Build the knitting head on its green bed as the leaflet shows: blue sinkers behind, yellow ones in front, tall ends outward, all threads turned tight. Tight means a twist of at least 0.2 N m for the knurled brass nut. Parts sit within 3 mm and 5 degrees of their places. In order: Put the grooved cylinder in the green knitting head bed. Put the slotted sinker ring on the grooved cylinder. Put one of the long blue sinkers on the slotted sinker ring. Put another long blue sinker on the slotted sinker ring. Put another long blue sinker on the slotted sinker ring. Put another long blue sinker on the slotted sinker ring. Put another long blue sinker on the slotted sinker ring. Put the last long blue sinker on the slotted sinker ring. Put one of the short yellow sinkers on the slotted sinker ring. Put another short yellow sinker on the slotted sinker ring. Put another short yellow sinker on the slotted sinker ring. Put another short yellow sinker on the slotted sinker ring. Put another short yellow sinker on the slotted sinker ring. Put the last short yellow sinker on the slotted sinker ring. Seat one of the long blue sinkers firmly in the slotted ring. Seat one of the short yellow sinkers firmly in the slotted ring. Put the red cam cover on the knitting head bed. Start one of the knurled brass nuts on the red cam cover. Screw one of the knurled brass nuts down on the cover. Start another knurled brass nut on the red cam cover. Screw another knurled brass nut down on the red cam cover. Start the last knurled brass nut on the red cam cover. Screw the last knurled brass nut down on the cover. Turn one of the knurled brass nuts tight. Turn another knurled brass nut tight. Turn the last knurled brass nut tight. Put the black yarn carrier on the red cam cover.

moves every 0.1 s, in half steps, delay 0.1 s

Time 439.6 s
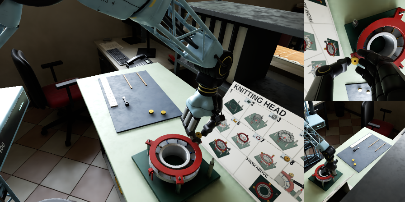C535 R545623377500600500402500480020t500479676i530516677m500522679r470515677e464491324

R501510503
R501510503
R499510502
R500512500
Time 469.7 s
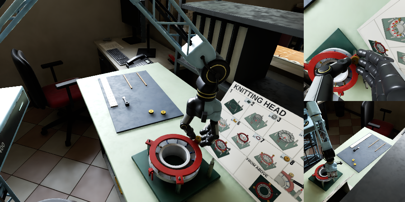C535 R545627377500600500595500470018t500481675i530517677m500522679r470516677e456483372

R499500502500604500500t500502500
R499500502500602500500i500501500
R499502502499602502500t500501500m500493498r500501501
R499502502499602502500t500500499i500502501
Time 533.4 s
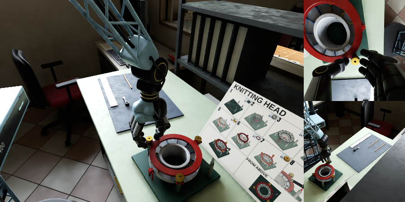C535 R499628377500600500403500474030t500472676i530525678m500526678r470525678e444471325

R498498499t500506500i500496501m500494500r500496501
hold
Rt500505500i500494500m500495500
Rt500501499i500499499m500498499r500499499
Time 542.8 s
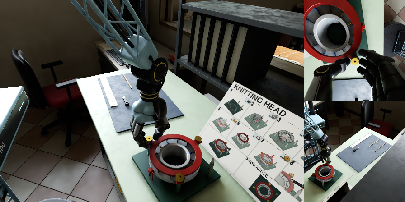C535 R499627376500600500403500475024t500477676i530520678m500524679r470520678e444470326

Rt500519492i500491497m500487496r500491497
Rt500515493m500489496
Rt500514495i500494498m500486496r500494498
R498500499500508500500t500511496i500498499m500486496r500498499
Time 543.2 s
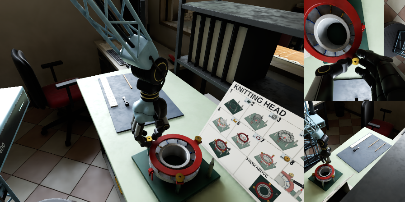C535 R500627376500600500403500475018t500482674i530513675m500523678r470512675e444470326

R498500499500532500500t500509497i500500501r500500501
R496500498502562501500t500507498i500502501m500488497r500502501
R496500498502588501500t500505498m500489497
R496500498500604500500t500504499i500503501m500491498r500502501
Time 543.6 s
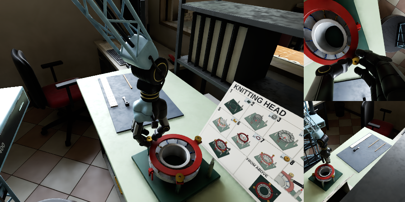C535 R499627376500600500400500497018t500482674i530511676m500523678r470511676e443469329

R498502499499610502500t500503499r500503501
R498500499499612502500t500502500i500503501m500492498r500503501
R498502499500612500500r500503501
R497500501500612500500t500501500i500502501m500493498
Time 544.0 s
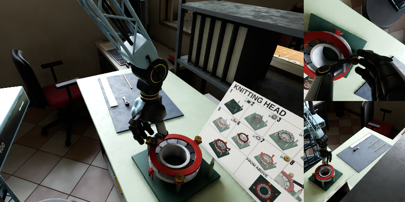C535 R499627376499600501425499567019t500481675i530514676m500523679r470514676e440466338

R498500499500610500500
R500502500500610500500
R498502499500612500500i500501500m500494498r500501500
R500500500500612500500t500501499e488494560
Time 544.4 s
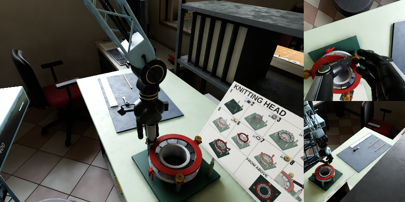C535 R499627376500600501495499600019t500480675i530516677m500522679r470515677e437463349

R499500502500612500500
R499500502499610502500
R497502501499610502500t500505499i500499500m500493498r500499500
R499500502500612500500t500507498i500498500m500492498r500498500
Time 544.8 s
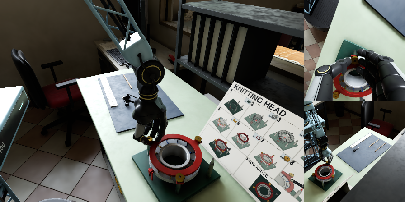C535 R498627376500600501568499573019t500479675i530516677m500522678r470516677e435462360

R499500502498612499500t500509497i500497499m500491497r500497499
R499500502500612500500
R501502503500610500500t500506499m500492498r500499500
R502500501500610500500t500504499i500501500
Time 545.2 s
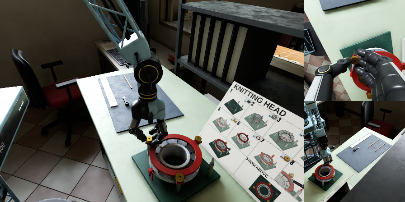C535 R498627376500600500600500503018t500481675i530514677m500522679r470514676e433462370

R502500501500612500500t500503499m500493498r500501501
R502502501500612500500t500502499i500502501r500502500
R502502501499610502500t500501500i500502501m500494499r500502501
R502502501497610501500
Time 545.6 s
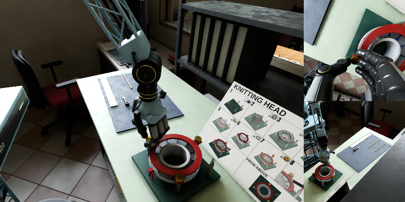C535 R498627377500600500572500431019t500480675i530515677m500522679r470514677e430464380

R502502501498610499500
R500502500498610499500m500495498
R500502500500608500500t500501500r500501500
R502502501500606500500i500501501m500496499
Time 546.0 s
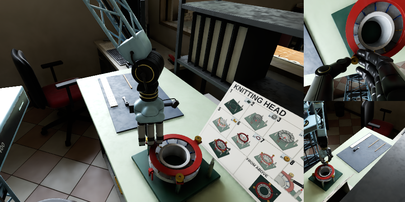C535 R499627377500600500502500400019t500479676i530516677m500521679r470516678e428467391

R502502501500606500500
R500502500499606502500i500501500m500496499r500501500
R500502500499606502500t500500499i500501500e489532562
R500502500499604502500
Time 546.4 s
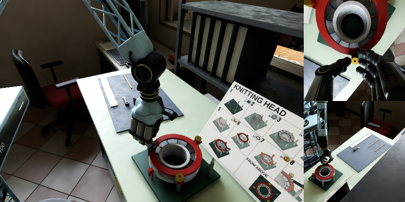C535 R499627376500600500432500426020t500479676i530517678m500522679r470517678e426471402

R501502498500604500500
R501500498500590500500t500503500i500499500r500499500
R501500498500554500500t500506498i500498499m500494498r500498499
Rt500509498i500496499m500492498r500496499
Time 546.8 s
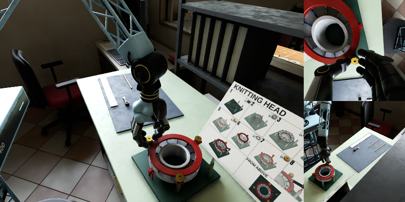C535 R499627376500600501401500488021t500478675i530518678m500522679r470517678e424477413

Rt500507498i500497499m500493498r500497499
Rt500503499i500501500m500494498r500501500
Rt500501500i500501500m500496499r500501500
R500500500500498500500t500500499m500499500
R500500500500488500500t500500499m500501500
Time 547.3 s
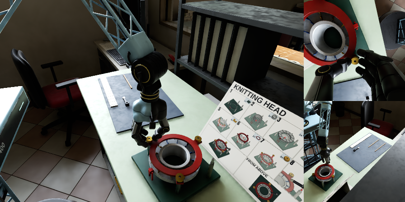C535 R499627376499600500400499497020t500479675i530516677m500522679r470516677e424478414

R499498502500464500500t500499500i500501500r500501500
R499496502500436500500m500501500
R500494500500414500500t500498500i500502500m500501500r500502500
R500496500500400500500t500496500i500504500m500504500r500504500
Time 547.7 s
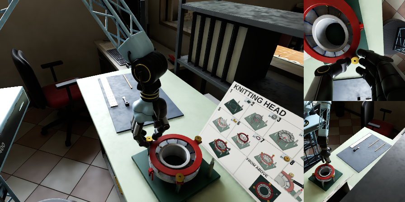C535 R499627377499600500404499473022t500478675i530516677m500524679r470516677e425476410

R499498502500394500500t500494500i500508500m500504499r500508500
R499498502500394500500i500507501m500502499r500507501
R497498501501394498500m500500499r500506501
R497500501501394498500i500503501
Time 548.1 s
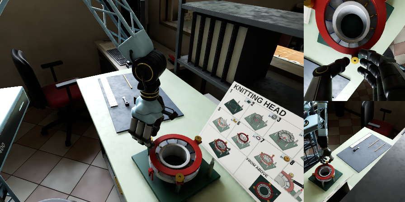C535 R499627377499600499446499416030t500474675i530523677m500527679r470522677e426470400

R498498499500394500500
R498500499500392500500m500499500
R498498499500390500500
R498500499500390500500e510486453
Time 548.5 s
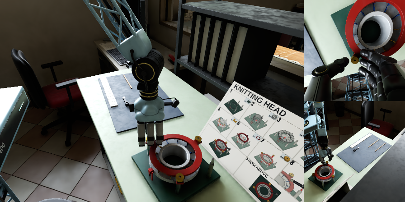C535 R499626377500600499519499402031t500472675i530525678m500526678r470525678e428466389

R498498499502390501500
R498500499502388501500
R500500496500388500500
R499500497500390500500
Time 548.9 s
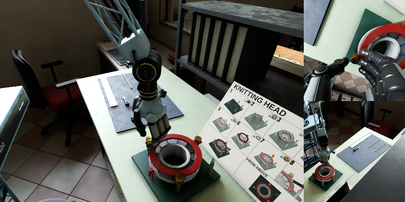C535 R498626377500600500583499445030t500472675i530525678m500526678r470525678e430463378

R500498500500390500500
R499500497500390500500
R500500496502390501500
R501500498502390501500
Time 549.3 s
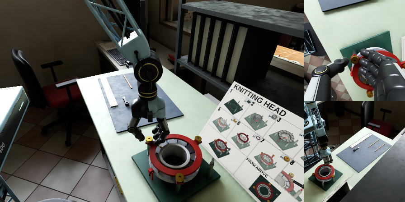C535 R498626376501600500598499521030t500472675i530525678m500526678r470525678e432462368

R501498498500390500500
R501500498500390500500
R501500498500390500500
R504500497500388500500
